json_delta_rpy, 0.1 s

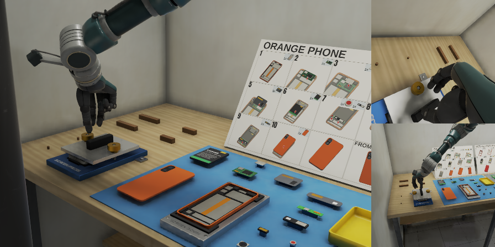R 438 -361 86, 0 0 -100, 75 -67 0, 33, tips 16 23 124, 24 71 125, 6 71 125, -10 40 66, -21 39 59. Base. Camera -471 23 409, 77 -55 -31, -58 -81 1

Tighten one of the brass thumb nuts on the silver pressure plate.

{"arm": {"position": {"x": 6.4, "y": 1.8, "z": -0.7}, "rotation": {"roll": -0.1, "pitch": -0.1, "yaw": 6.7}}}
